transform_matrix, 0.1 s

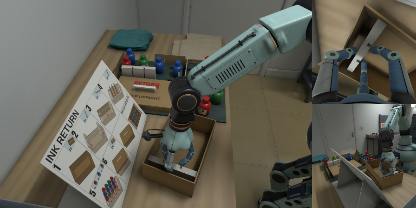R 434 474 80, -3 18 -98, 19 -97 -18, 39, tips 0 -28 147, 24 14 147, -24 14 147. Base. Camera 245 845 732, 41 -60 -69, -83 -55 -1
matrix: 0.982 0.186 -0.029 0.434 0.188 -0.966 0.179 0.474 0.005 -0.181 -0.983 0.080; gripper: 0.039; thumb: 0.000 -0.028 0.147; index: 0.024 0.014 0.147; middle: -0.024 0.014 0.147
base: 0.000 0.000 0.000

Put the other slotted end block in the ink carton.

matrix: 0.982 0.185 -0.030 0.436 0.188 -0.966 0.179 0.464 0.004 -0.181 -0.983 0.117; gripper: 0.040
